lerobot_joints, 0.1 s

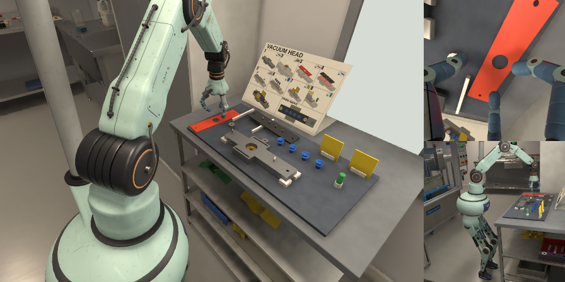R joints -31 37 87 -6 49 -47, 469 289 74, 0 -1 -100, 14 99 -1, 60, tips 0 -47 147, 29 17 136, -29 17 136. Torso joints 282. Base. Camera -92 -391 597, 48 62 -62, 78 -62 -2
{"j1.pos": -31.2, "j2.pos": 37.0, "j3.pos": 87.5, "j4.pos": -5.7, "j5.pos": 49.3, "j6.pos": -47.4, "grip.pos": 42, "thumb_x.pos": 0.0, "thumb_y.pos": -47.3, "thumb_z.pos": 146.7, "index_x.pos": 29.2, "index_y.pos": 16.7, "index_z.pos": 136.2, "middle_x.pos": -28.6, "middle_y.pos": 16.7, "middle_z.pos": 136.1, "t1.pos": 281.8, "forward.pos": 0.0, "left.pos": 0.0, "turn_left.pos": 0.0}

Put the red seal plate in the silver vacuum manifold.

{"j1.pos": -33.3, "j2.pos": 41.1, "j3.pos": 82.6, "j4.pos": -5.5, "j5.pos": 49.9, "j6.pos": -48.1, "grip.pos": 31, "thumb_x.pos": 0.0, "thumb_y.pos": -34.9, "thumb_z.pos": 136.8, "index_x.pos": 23.2, "index_y.pos": 13.1, "index_z.pos": 133.0, "middle_x.pos": -23.4, "middle_y.pos": 13.1, "middle_z.pos": 132.9, "t1.pos": 281.8, "forward.pos": 0.0, "left.pos": 0.0, "turn_left.pos": 0.0}
